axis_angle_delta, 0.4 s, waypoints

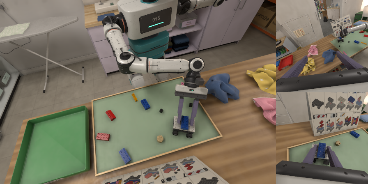R 661 -126 92, 56 -43 -71, -61 -79 0, 45. L 335 368 409, 76 -34 -55, -48 -87 -13, 128. Base. Camera 815 -379 674, -57 18 -80, 41 91 -9

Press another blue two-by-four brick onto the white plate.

right position: -0.2 0.1 1.0; rotation: 0.26 0.97 0.03 0.2; gripper: 8.1
left position: 0.0 0.0 0.0
base: 0.0 0.0 0.0
